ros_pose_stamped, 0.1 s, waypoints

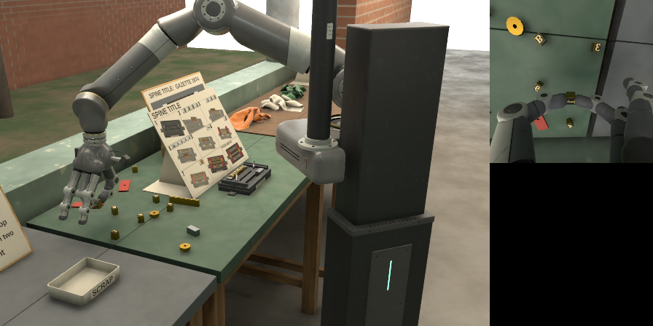R 298 634 867, -5 5 -100, -74 67 7, 12, tips 0 -19 157, 30 100 174, 0 16 160, -30 103 173. Base. Camera -1040 677 1462, 88 -31 -35, -33 -94 0
pose: {position: {x: 0.2983, y: 0.6343, z: 0.8669}, orientation: {x: 0.405, y: -0.914, z: -0.034, w: 0.011}}
gripper: {position: 0.0117}
thumb: {thumb_x: 0.0000, thumb_y: -0.0192, thumb_z: 0.1571}
index: {index_x: 0.0303, index_y: 0.1004, index_z: 0.1738}
middle: {middle_x: 0.0000, middle_y: 0.0157, middle_z: 0.1597}
ring: {ring_x: -0.0303, ring_y: 0.1033, ring_z: 0.1726}
base: {forward: 0.0000, left: 0.0000, turn_left: 0.000}

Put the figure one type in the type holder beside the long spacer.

pose: {position: {x: 0.2800, y: 0.5935, z: 0.8786}, orientation: {x: 0.232, y: -0.972, z: -0.031, w: 0.006}}
gripper: {position: 0.0000}
thumb: {thumb_x: 0.0000, thumb_y: -0.0146, thumb_z: 0.1553}
index: {index_x: 0.0303, index_y: 0.0954, index_z: 0.1758}
middle: {middle_x: 0.0000, middle_y: 0.0067, middle_z: 0.1551}
ring: {ring_x: -0.0303, ring_y: 0.0997, ring_z: 0.1742}
base: {forward: 0.0004, left: 0.0000, turn_left: 0.000}
